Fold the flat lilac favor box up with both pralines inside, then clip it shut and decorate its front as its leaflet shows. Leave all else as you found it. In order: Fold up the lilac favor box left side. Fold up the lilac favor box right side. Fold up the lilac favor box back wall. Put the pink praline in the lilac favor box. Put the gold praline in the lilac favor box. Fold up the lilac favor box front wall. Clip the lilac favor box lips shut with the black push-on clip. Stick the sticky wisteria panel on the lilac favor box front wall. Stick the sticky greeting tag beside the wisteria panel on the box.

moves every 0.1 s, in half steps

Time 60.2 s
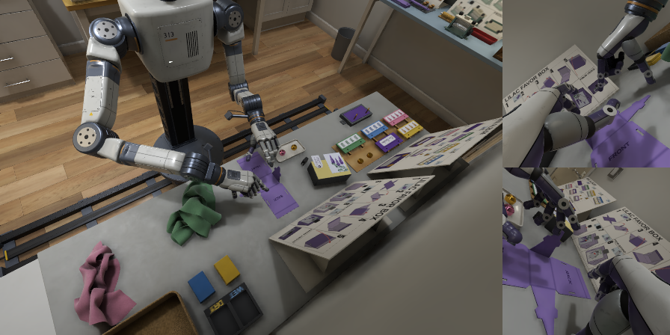C556 R520687345542590489591458506069t515488623i515601625m506544575r490540566l479539560e399660367 L531687380520577439476564573046t577433596i522364604m503379624r484410622l467436602e506707498

Lt485452470l485432497
Lm501489492r500477488l492466487
Lt493497500i498509510m500509507r500499499l499492494
Lt496513510i491538526m499547521r501521512l501505504
Lt489528514i490570528m500588500r504569510l508536513
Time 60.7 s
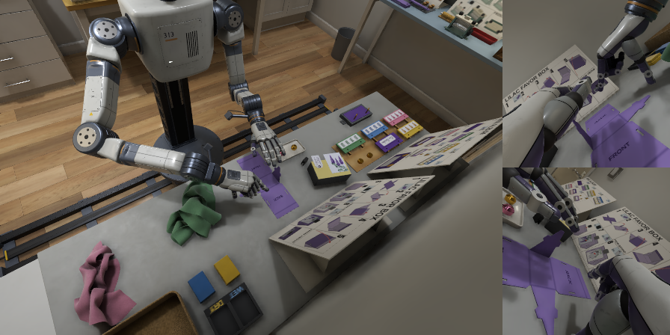C556 R520687345542590489591458506069t515488623i515601625m506544575r490540566l479539560e399660367 L531687380520577439476564573007t558406583i519383619m504385624r484377613l458389596e506707498

Lt477539509i495574515m502588462r506592476l517569495
Lt468543496i501553501m502551454r506567451l518565464
Lt475530493i502528496r503525459l504535459
Lt486516495i500510498m500503492l505507477
Lt494504497i500503499m500501494r500501494l503500492
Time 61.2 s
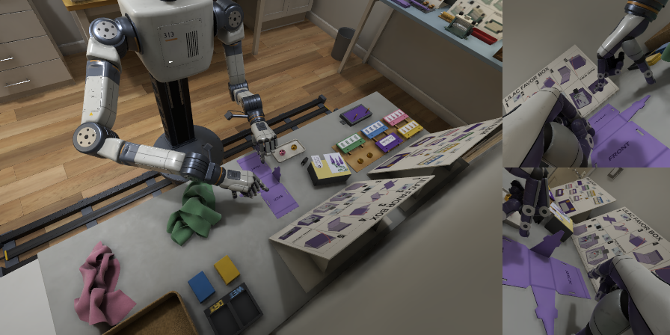C556 R520687345542590489591458506069t515488623i515601625m506544575r490540566l479539560e399660367 L531687380520577439476564573000t523454582i517451625m506457579r490460570l477462563e506707498

Lt498502499i500502499m500500495r500500495l501500496
Lt499501499
Lt499501499i500502500
Li500502499
Li500501500
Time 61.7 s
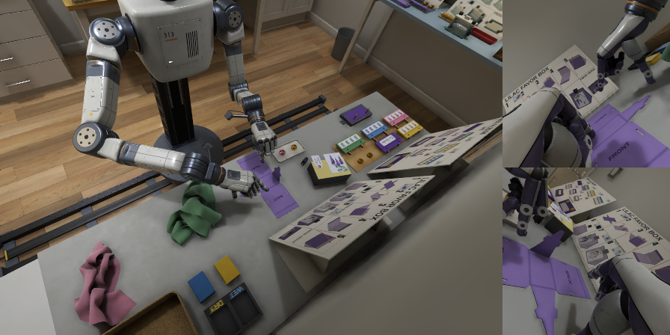C556 R520687345542590489591458506069t515488623i515601625m506544575r490540566l479539560e399660367 L531687380520577439476564573000t521456580i518454624m506457574r490460566l477461560e506707498

Rt500506501i500498500
R494504504t500516501i500489500 L506516492e514498506
R490506506500502500500t500516498 L512536482500502500500e534494511
R490510506t500513493i500494497 L512544480e540492513
R496512502i500495493 L510540484498502500500e534492511
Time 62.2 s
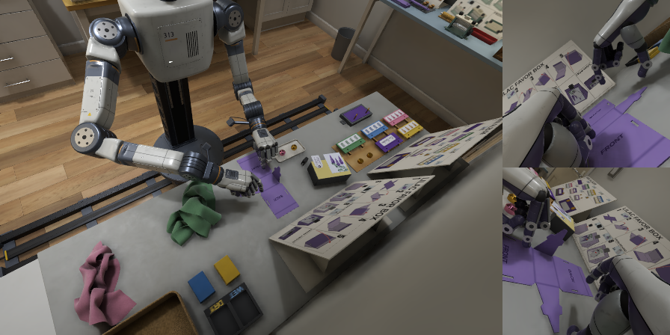C556 R518688346542590489591458505044t515508620i515589624m506544575r490540566l479539560e397660367 L533694377520577439476564573000t521456580i517453624m506457574r490460566l477461560e511706499

R496512498t500502495i500495493 L506528490e520494508
R498512498t500502498i500498499 L504520494
R498512498t500508498i500494501m500500498r500500498l500501498 L500514498
R498512500t498500499i499499497m500499500r500499500l500501500 L500516500
Rt499498499r500500501
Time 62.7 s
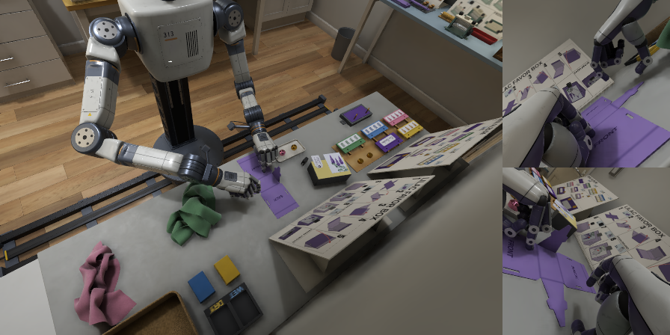C556 R518691346542590489591458505036t514512616i515582618m506543574r490540565l479539559e397661368 L534697376520576438477565572000t521456580i517451625m506457574r490460566l477461560e514705501

R500504498t500496500i500503497m500500501l500500501
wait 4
R502502498
R504502496
hold
R502502498 Li500502499
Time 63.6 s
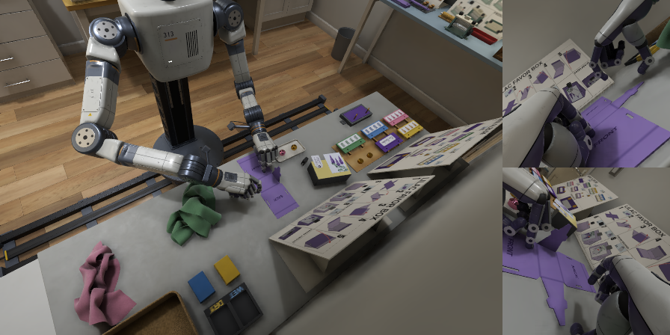C556 R518691345542590488591458505040t515509616i515584617m506544575r490540566l478539560e397661368 L534697376520576438477565572000t521456580i517451625m506457574r490460566l477461560e514705501

hold
hold
R502512500 Li500501500
R504520502
R506520502 Li500499500
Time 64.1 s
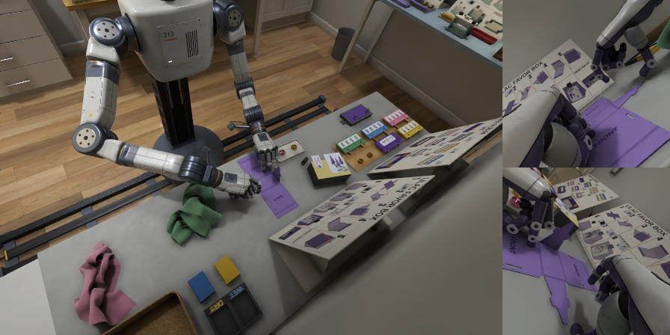C556 R518693346542590489591458505040t515509616i515584617m506544575r490540566l478539560e397662368 L534697376520576438477565572000t521456580i517452625m506457574r490460566l477461560e514705501

R508512502 Li500501500
R508508502
R508504504
R506502502
R506502502
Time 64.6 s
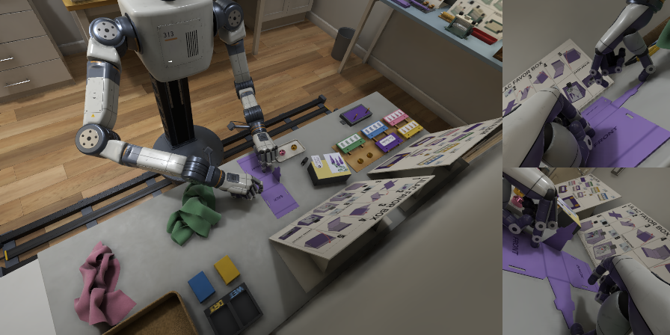C556 R520695347542590488591458505040t514509616i515584617m506544575r490540566l478539560e399663369 L534697376520576438477565572000t521456580i517451625m506457574r490460566l477461560e514705501

R504498500
R504494500 Li500502499
R504480500 Li501503499
R506466502t502501499
R512456506
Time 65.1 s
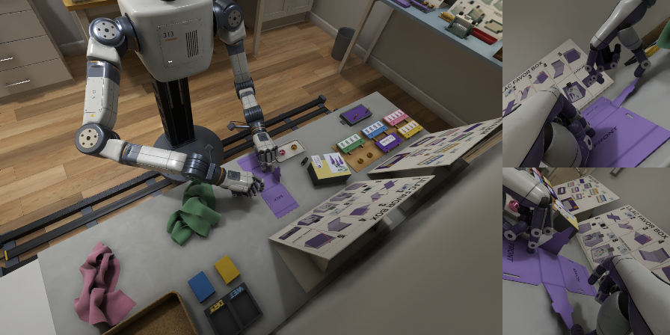C556 R520690347542590488591458505040t514509616i515584617m506544575r490540566l478539560e399662368 L534697376520576438477565572000t521456580i517451625m506457574r490460566l477461560e514705501

R520452510 Li500504499
R530450517t502501500
R528460517
R502480500
R470508477
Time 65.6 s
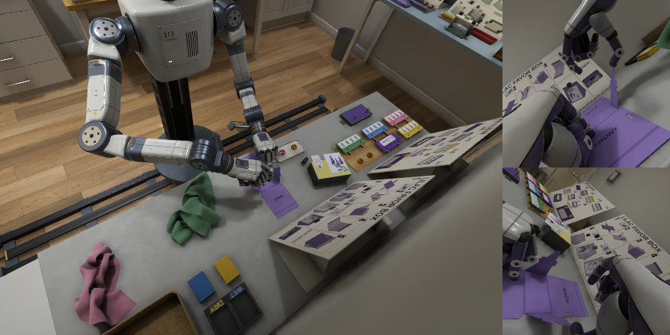C556 R525680350542590488591458506039t516510615i515584617m506544575r490540566l478539560e403658366 L534697376520576438477565572000t521456580i517452625m506457574r490460566l477461560e514705501

R459540469t499500500 L500514498
R467562473t499499500e468516505
R482548484
R494520494
hold
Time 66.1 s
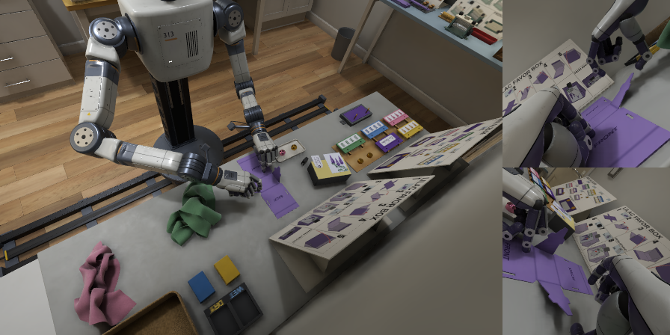C556 R518689345542590489591458505040t515509615i515584617m506544575r490540566l478539560e397660367 L534697376520576438477565572000t521456580i517452625m506457574r490460566l477461560e514705501

hold
R504522500
R510540502
R520534510
R528512517 Li500502499
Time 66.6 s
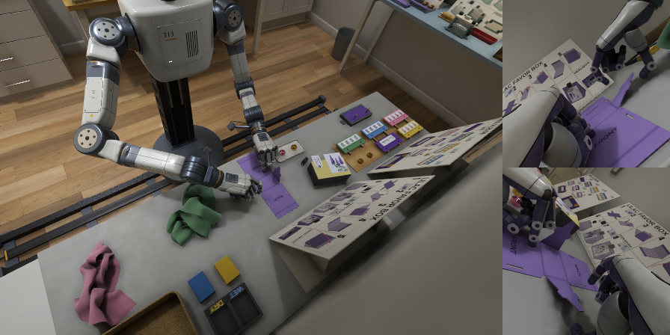C556 R519694346542590489591458505040t515509615i515584617m506544575r490540566l478539560e399663368 L534697376520576438477565572000t521456580i517452624m506457574r490460566l477461560e514705501

R528492517500502500500
R526480515500504498500
R524466512500506496500 Li500501500
R526460515500510496500
R534460519500512496500
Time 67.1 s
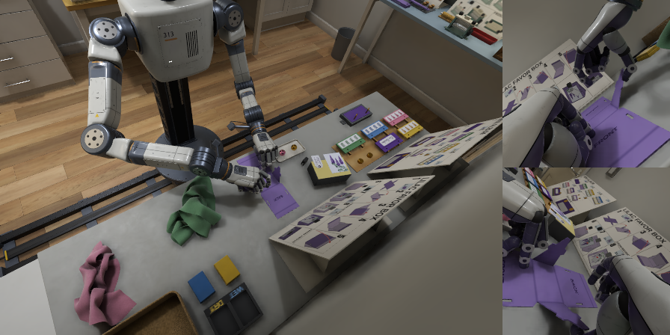C556 R526688350544589487590456501040t515509615i515584617m506544575r490540566l478539560e403662369 L534697376520576438477565572000t521456580i517452625m506457574r490460566l477461560e514705501

R542466523500512496500 Li500502499
R546478525500512494500
R547490529500512494500
R545504529500512494500 Li500501500
R543514527498512494500
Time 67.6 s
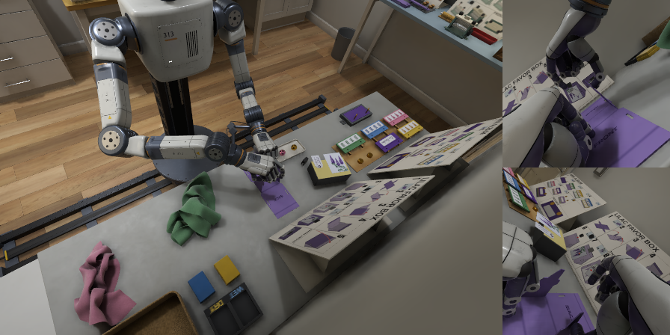C556 R538682357546587482587452491040t515509615i515584617m506544575r490540566l478539560e414667373 L534697376520576438477565572000t521456580i517452624m506457574r490460566l477461560e514705501

R542526525498510496500
R536532521 Li500502499
R528536517
R520536512
R514530506 Li500500499
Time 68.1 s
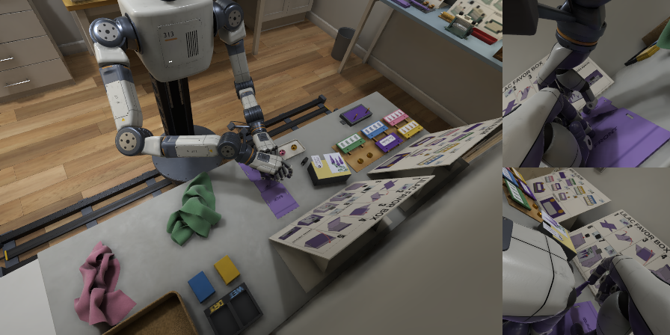C556 R546690362547586479586450488040t515509615i515584617m506544575r490540566l478539560e422673379 L534697376520576438477565572000t521456580i517452624m506457574r490460566l477461560e514705501

R508520502
R504510500 Li500499500
hold
R502506498 Li500498500
Li499498500
Rt501500501 Li499497500
hold
Li499497501
Rt502499501 Li499496501
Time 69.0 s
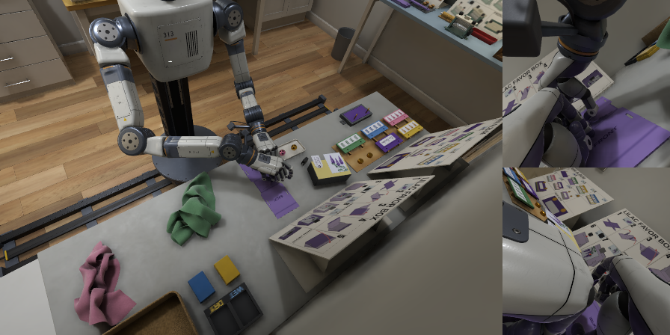C556 R547692363547586479586450488039t514510615i515584617m506544575r490540566l478539560e422674380 L534697376520576438477565572000t521456580i517451625m506457574r490460566l477461560e514705501

Li500498500
R502504498
R498490496 Li500498500
R494474492e492484486 Li499497500
R484456486 Li499496501
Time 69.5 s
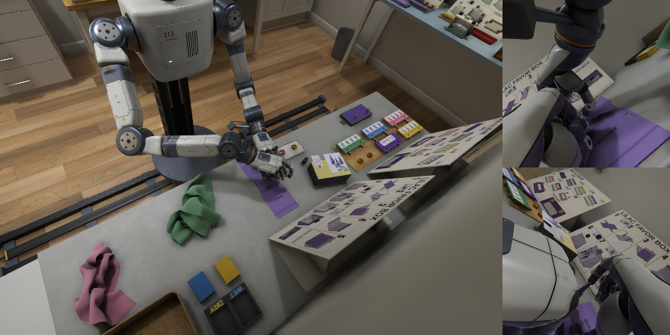C556 R546688362547586479586450488040t516509616i515584617m506544575r490540566l478539560e422672379 L534697376520576438477565572000t521456580i517451625m506457574r490460566l477461560e514705501

R474452479t499500500
R461456471502494502500
R451466465502488506500t499500499
R449482463502488506500
R455498467502488504500
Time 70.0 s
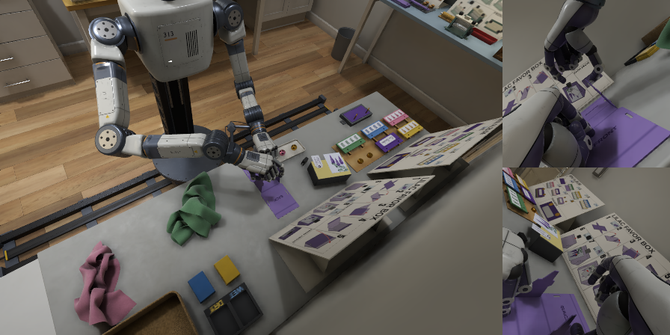C556 R534679355545587483588453494040t515509615i515584617m506544575r490540566l478539560e412664371 L534697376520576438477565572000t521456580i517450625m506457574r490460566l477461560e513705501

R472504481
R490502490500498502500
hold
hold
hold
hold
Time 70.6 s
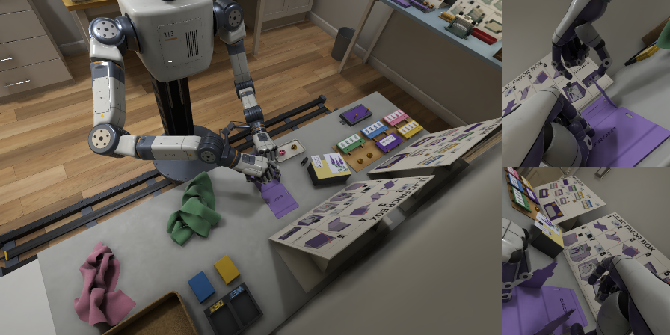C556 R531679353545588483589454496040t515509615i515584617m506544575r490540566l478539560e408662369 L534697376520576438477565572000t521456580i517450625m506457574r490460566l477461560e513705501

R502504500
hold
Li499496500
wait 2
R506506488506506506500t501506493i501490491 L502508496
R510508480510514512500 L500504498
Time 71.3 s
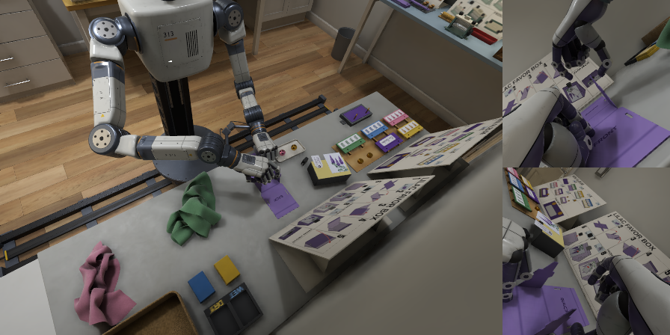C556 R532680353543589484589455493036t515511613i516580614m506544575r490540566l478539560e409662369 L534697376520576438477565572000t521456580i517451625m506457574r490460566l477461560e514705501

R512508478510516516500t501505493i501497493 L496504506
R510510478510518516500t500503497i500499499 L488504516i499495501
R510508478510518516500t500502499i500499499 L481504526i499497500
R510510480508518516500t500503500i501494499m500500499r500500499l501500499 L479504530i500498500
R512514480508516516500i500499500m500500499l501500500 L481504530i500499500
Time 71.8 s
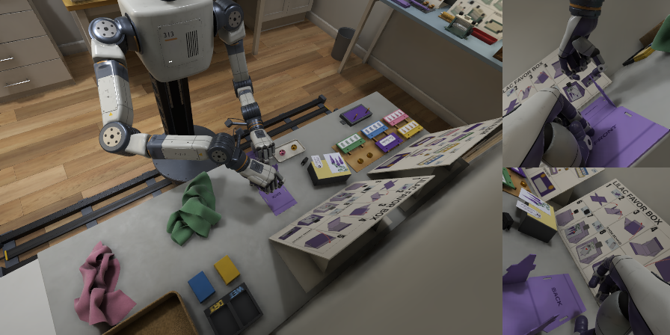C556 R534683347528595487592470476026t516517607i517573607m506544574r490540566l479539560e418659370 L531697380520576438477565572000t521456580i517449626m506457574r490460566l477461560e511706505

R512518480510516516500t501502499i500501500m500499500 L484500522502498500500
R510522476510518516500m500500501 L488490500504486502500e464508481
R510526476510518516500i500501500 L490478476504470502500e443510443
R510532478510518516500 L493478464502462502500i500498500e433506425
R508534478508516514500 L495490464502462502500i500499500e437500429
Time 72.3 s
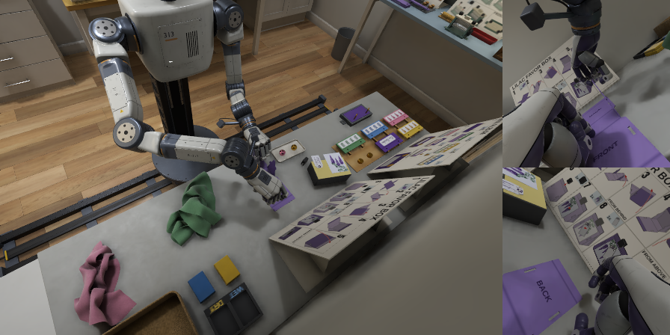C556 R536689342512599494590486459024t517519606i517574607m506544575r490540566l479539560e428655372 L528694379529578444463563568000t521456580i517452625m506457574r490460566l477461560e500708498

R510536478508516514500 L495500466504462502500e447494433
R510538480508516514500 L495504468504464500500e461490439
R510532484508514512500 L494518476502474500500i500498501e489492466
R506522488504510508500 L498532488500486500500e512498492
R504510494502506504500 L502526498i500499500e516500504
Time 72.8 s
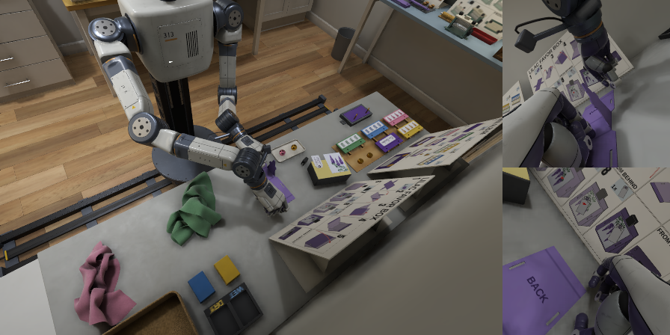C556 R538698337501600500585499448024t517519606i517574607m506544575r490540566l479539560e438652376 L527697373542579454446562557000t521456580i518452625m506457574r490460566l477461560e493706486

R502504498500502502500
R500502498
Li499501500
hold
L502514500i499500500
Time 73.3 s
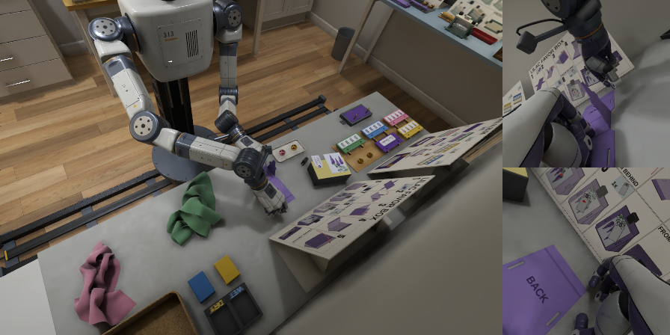C556 R538698337500600500585500447024t517519606i517574607m506544575r490540566l479539560e439652376 L527697373542578454446562557000t521456580i517451625m506457574r490460566l477461560e494706486

R502502498 Li500501500
R508504496500498500500
R518510492500492500500 Li500502499
R520512492500492500500 Li500503499
R512514496
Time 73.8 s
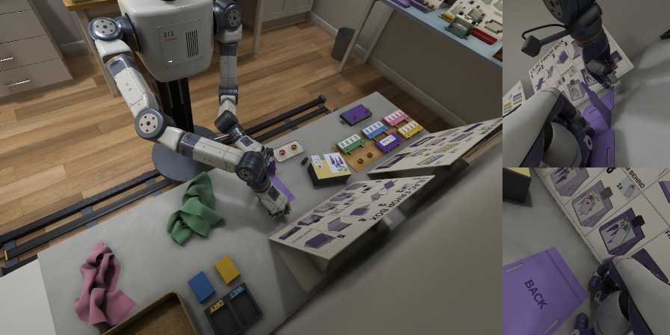C556 R541699336500600500587500450024t517519606i517574607m506544575r490540566l479539560e443651378 L527697373542578454446562557000t521456580i517451625m506457574r490460566l477461560e494706486

R502512498 Li500501500
R498512502 Li500503499
R496510504
R496508506 Li500504499
R496504504
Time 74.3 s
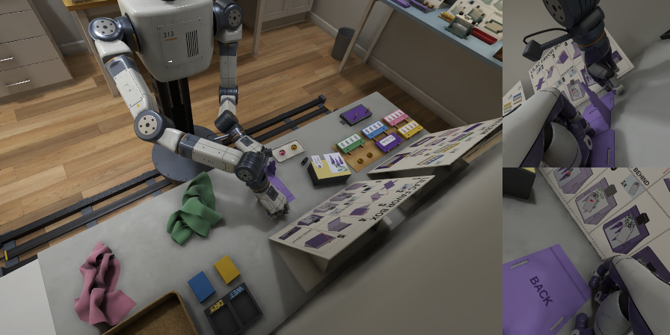C556 R540701337500600500587500450024t517519606i517574607m506544575r490540566l479539560e442653378 L527697373542578454446562557000t521456580i517451625m506457574r490460566l477461560e494706486

R496502504
R498500504 Li501504499
R500496502
R502488500 Li501505498
R502476502
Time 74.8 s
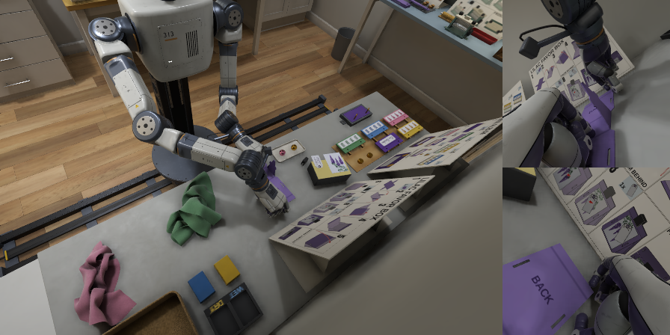C556 R539699338500600500587500450025t517519606i516576608m506544575r490540566l479539560e440653377 L527697373542578454446562557000t521456580i517452624m506457574r490460566l477461560e494706486

R498464504i500498500 Li500503499
R494456508i500497500
R490450512
R488448518e478482480
R494464508i501496499
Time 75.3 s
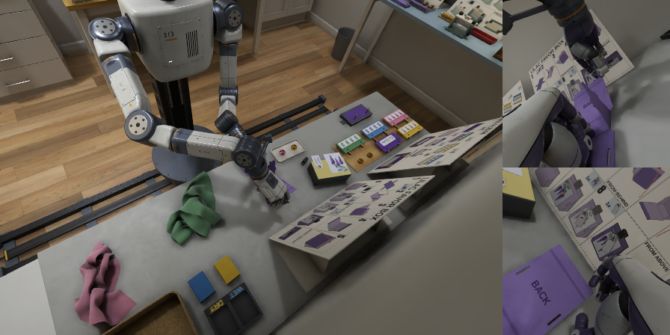C556 R537687341500600499587499450025t517519606i516576608m506544575r490540566l479539560e437649374 L527697373542578454446562557000t521456580i517452625m506457574r490460566l477461560e494706486

R510494486
R523528470
R525554470i500501500
R514564480
R504562492 Li500504498
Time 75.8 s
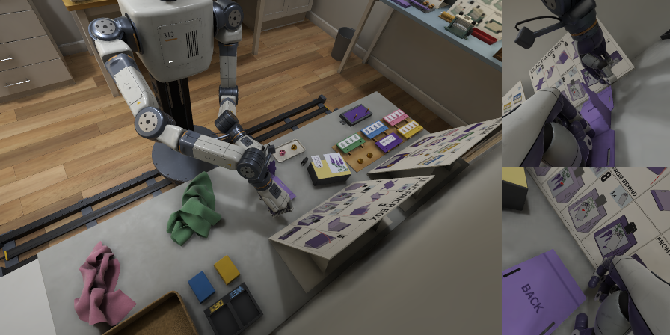C556 R541696336500600500587500450024t517519606i517574608m506544575r490540566l479539560e443649377 L527697373542578454446562557000t521456580i517452625m506457574r490460566l477461560e494706486

R496546504
R488524516
R486500520 Li500502499
R488482516
R490464516
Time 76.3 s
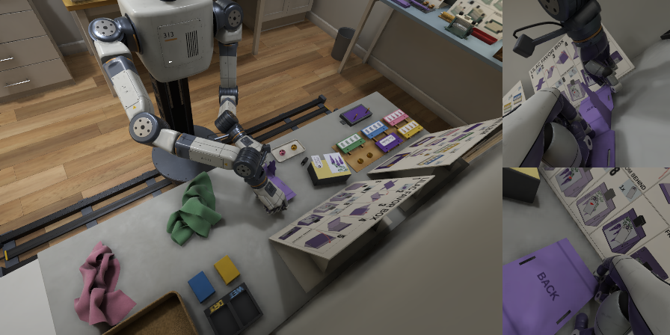C556 R538698340500600500587500450025t517519606i517575608m506544575r490540566l479539560e438654376 L527697373542578454446562557000t521456580i517453624m506457574r490460566l477461560e494706486

R488444518m500500499
R481432526
R475432534i500499499e468480475
R469442541 Li500501500
R463450549
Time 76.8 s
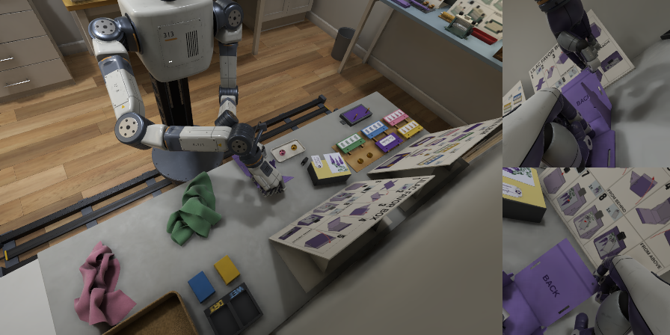C556 R532681349500600499587499450025t517519606i516576608m506543573r490540566l479539560e431650371 L527697373542578454446562557000t521456580i517452625m506457574r490460566l477461560e494706486

R461464553i500498499m500500501
R461476553 Li500503499
R467486545
R473494537
R479500530502498502500
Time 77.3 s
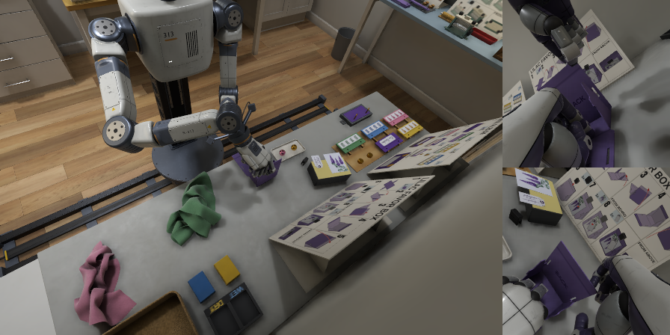C556 R523676361501600499587499450024t517519606i516574607m506543574r490540566l479539560e423652368 L527697373542578454446562557000t521456580i517451625m506457574r490460566l477461560e494706486

R484504522
R488504516 Li500504498
R492504512
R494504508
R496504508 Li500501499
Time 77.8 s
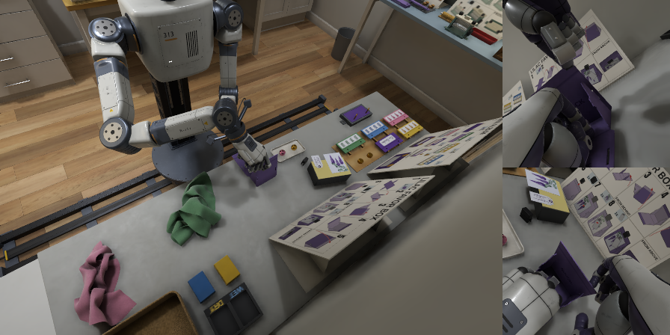C556 R520676365500600500587500451025t517519606i516574607m506543574r490540566l479539560e420653368 L527697373542578454446562557000t521456580i517451625m506457574r490460566l477461560e494706486

R496504506i500500501 Li500501500
Li501505498
Li501506498
R502502498i500499499
Li501507498
R502498486504500498500 L502506500e510500500
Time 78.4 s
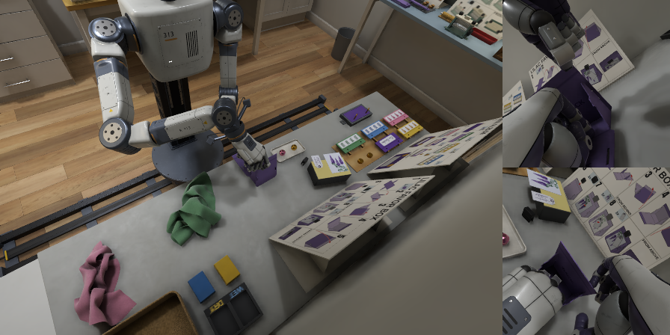C556 R519677366500600500587500451025t517519606i516575608m506543574r490540566l479539560e420654368 L527697373542578454446562557000t521456580i517451625m506457574r490460566l477461560e494706486

R501490464512500494500 L502492500i501505498e528496497
R493488450518500490500 L496472512502498500500i501506498e546494499
R481490452524500486500 L483448538502496500500i501504498e560492505
R469492459526500485500 L477438562500490500500i500501500e562492507
R467492461526500485500 L479442576500482500500i499496501e558488503
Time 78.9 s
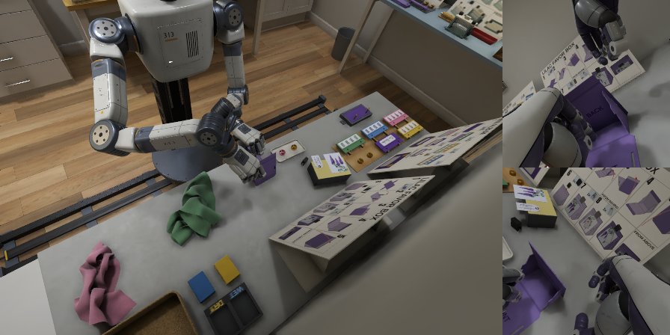C556 R515674356511598519587500451024t517519606i516574607m506543574r490540566l479539560e413655366 L524687382545578457443562554000t521456580i518457623m506457574r490460566l477461560e506705487

R471494463524500486500 L485454572502478500500i499495502e550486497
R479496472518500490500 L491468554502482500500e540486493
R488498484510500494500 L495480532502488500500i500498501e526490493
R494500494 L498492516e512494494
L500498504
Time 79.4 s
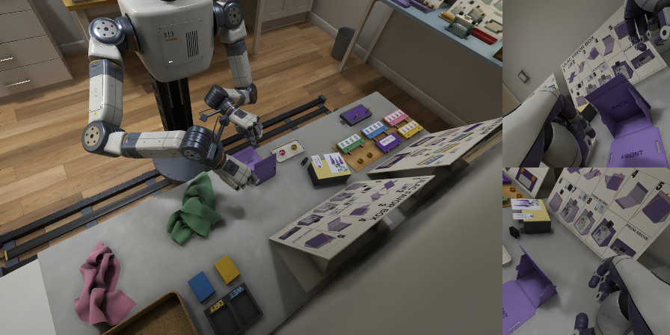C556 R511673351517594530587500451024t517519606i516574607m506543574r490540566l479539560e407657366 L523681392549579463437562548000t521456580i517452625m506457574r490460566l477461560e515702486

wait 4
R500498502
hold
hold
hold
Lt500500502i499497501
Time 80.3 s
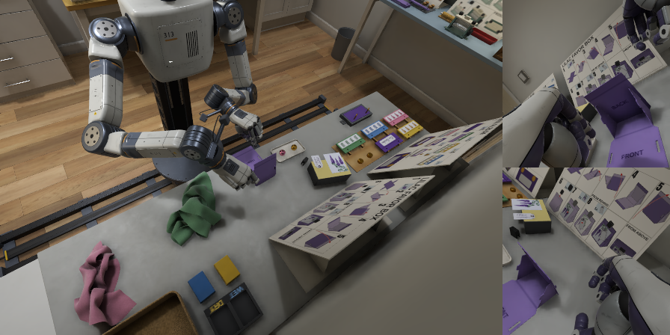C556 R511673351517594529587500451024t517519606i516574607m506543574r490540566l479539560e407657366 L523680392549579463437561548000t521456580i517452625m506457574r490460566l477461560e515702485

Lt499502518i498483504
Lt497519538i497463503
Lt495542540i498452499l501500500
Lt496551522i500460495
hold
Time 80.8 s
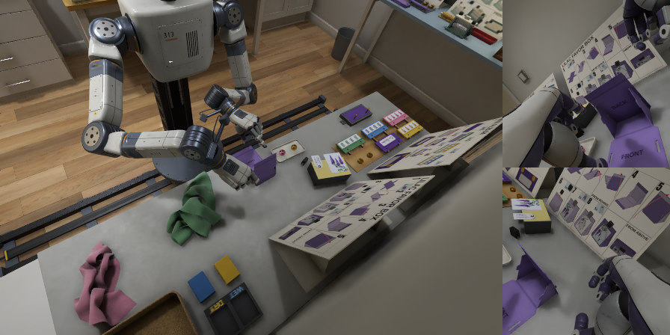C556 R511673351517594529587500451024t517519606i516574607m506543574r490540566l479539560e407657366 L523681392549579463437561548057t516501625i515401626m506457574r490460566l478461560e515702485

Lt499517498
Lt499507498
Lt500503499
hold
Rt500498504i500504506m500500504
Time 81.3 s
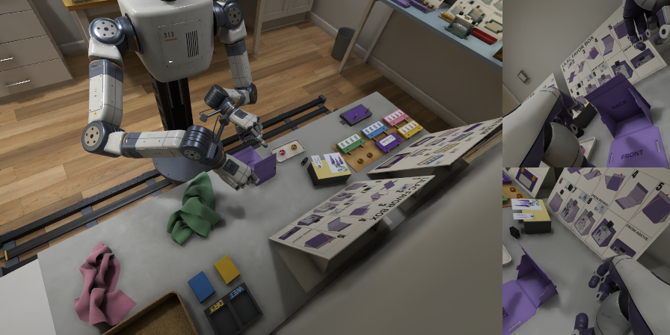C556 R511673351517594529587500451025t517519606i516574608m506543574r490540566l479539560e407657366 L523681392549579463437561548069t515512623i515399625m506457574r490460566l478461560e515702485

Rt501491513i501513515m499505523
Rt501480517i503523516m498522542
Rt499473511i504522509m499554542
Ri506515502m500552525
Ri505507499m502537506
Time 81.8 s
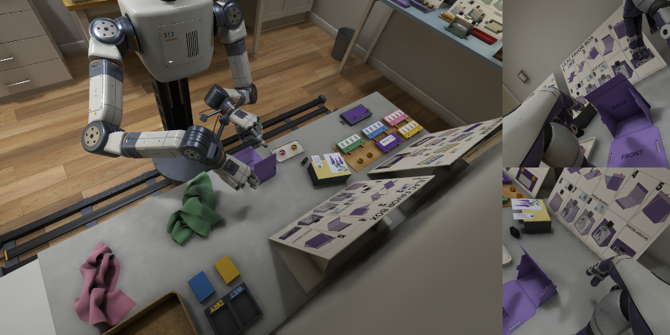C556 R511673351517594529587500451095t516491623i522605625m505596626r490540566l479539560e407657366 L523681392549579463437561548070t515512623i515399625m506457574r490460566l478461560e515702486

Rt499496500m502516500
hold
hold
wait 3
R496500498508500496500 L516496502496490512500t500486501i500507500
R490500496514500492500 L534494507492482522500t500482501i500511500
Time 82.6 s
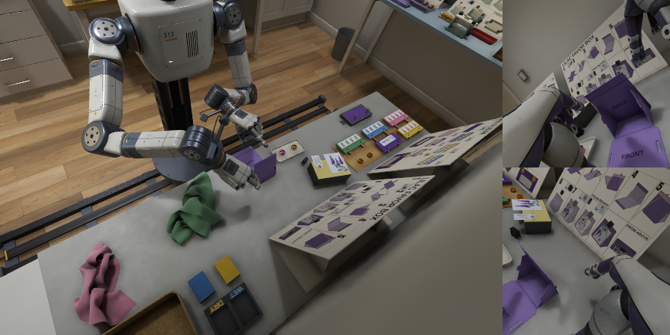C556 R511673351518593531587500451096t515488623i523603625m507606625r490540566l479539560e406657366 L524680393548580464434560545065t515509623i515400626m506457574r490460566l478461560e514702485

R488502494518500490500 L540492507491478528500t500484501i500511500
R488502496518500490500 L540492507491478528500t500486501i500511500
R488500496516498492500 L540492507491476526500t500487500i500512500
R488500496516498492500 L540494509491476526500t500489500i500511500
R490502496518500490500 L540498509491478528500t500491500i500511500
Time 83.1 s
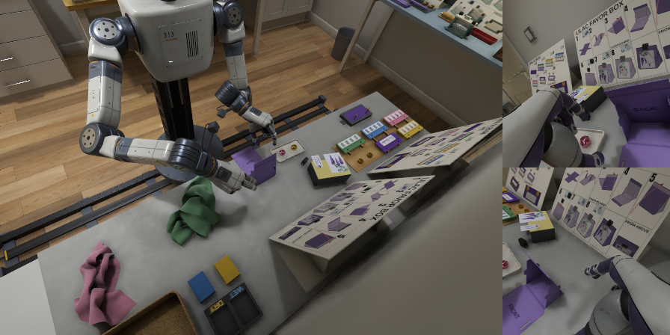C556 R508673351525586545588500452096t515488623i523603625m507606625r490540566l479539560e403660368 L534679394534588466414543526030t515484624i515421626m506457574r490460566l478461560e509702479

R490502496518500490500 L542500507491478528500t500499500i500503500l501500499
R490502496516500492500 L540504507493476526500t500492498i500510498m500500498r500499498l501499498
R490500496516500490500 L542510509493476526500t500500499i500503500m501500500r499500500l501500500e498492478
R488500496516500490500 L540516509491478526500t500492499i500510499m500500499r500500499l500500499e514492488
R488502496518498490500 L542520509491478526500t500502501i500498501m500500501r500500501l500500501e522492492
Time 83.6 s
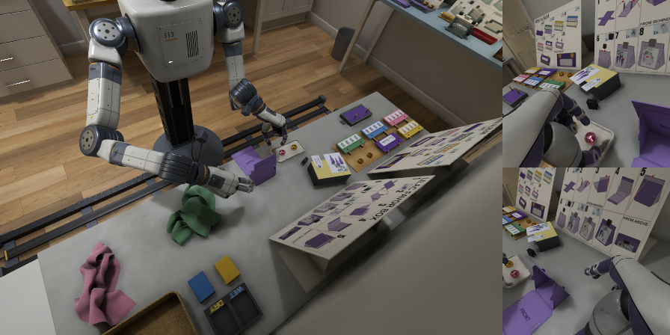C556 R506672350532575557587500452096t515488623i523603625m507606625r490540566l479539560e400664369 L544681396518592465402521504018t515477623i515431625m506457573r490460565l479461559e508700474

R490502496518498492500 L542522509491476528500t500494500i500506499m500500499r500500499l500500499e514492492
R490502496516500492500 L540524509493478526500t500503501i500496501m500500501r500500501l500500501
R492500496512500492500 L530518507494482520500e502496492
R494500498510500494500 L522512504496488514500e510496496
R498500500 L512506502498494508500e510496500
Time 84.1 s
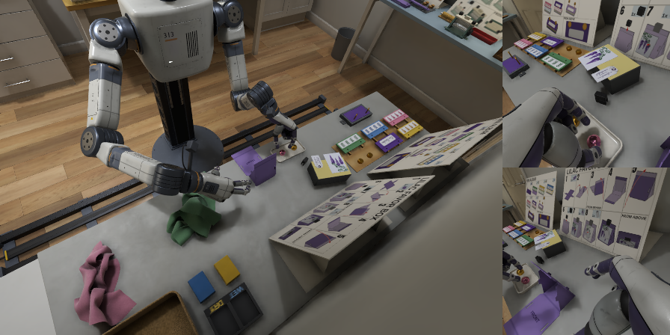C556 R503672350537565567588500452096t515488623i523603625m507606625r490540566l479539560e399667371 L553686398506592461401500487020t515478625i516429626m506457574r490460566l479461560e511699472

hold
hold
hold
hold
hold
R500500500
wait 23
L500514500
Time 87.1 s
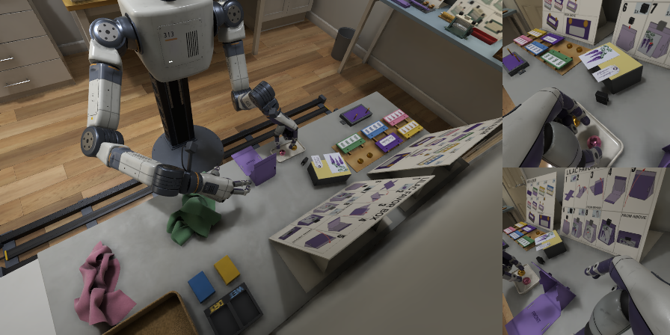C556 R503672350537564567588500452096t515488623i523603625m507606625r490540566l479539560e399667371 L553686398505592461401499486020t515478625i516429626m506457574r490460566l479461560e511698472

L500530502
L500538502
L500536500
L500528500
L500520500
